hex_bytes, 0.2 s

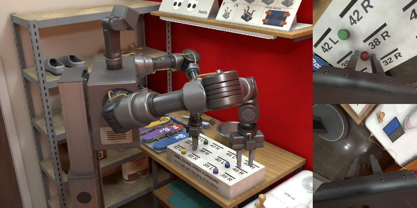R 296 697 1083, 0 100 0, 100 0 8, 32. L 167 892 1560, 0 100 0, -27 0 -96, 36. Base. Camera 1722, -1 39 92, 100 4 0

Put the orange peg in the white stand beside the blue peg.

800800800800800800B638027FF7CF800800800AB7800800800
